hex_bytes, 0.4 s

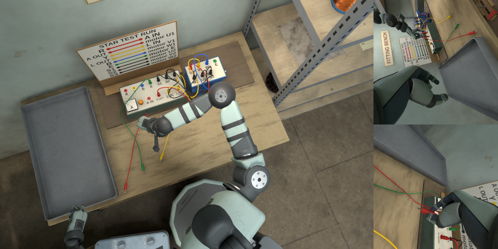R -172 1258 295, 12 98 13, -93 6 36, 1, tips 14 29 104, 13 49 105, 6 38 53, -8 36 47. L -442 1192 -61, -63 70 33, -47 0 -88, 17, tips 13 -19 105, 13 -60 105, 6 -37 62, -8 -34 56. Base. Camera 2268, 0 97 24, 100 0 0

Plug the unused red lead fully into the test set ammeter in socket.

44B96C7ED8044C08E1FFF7F48077F67F58007FF8008008008008008008007FC7FE800800800C87800800800800800800800800800800800800800800800
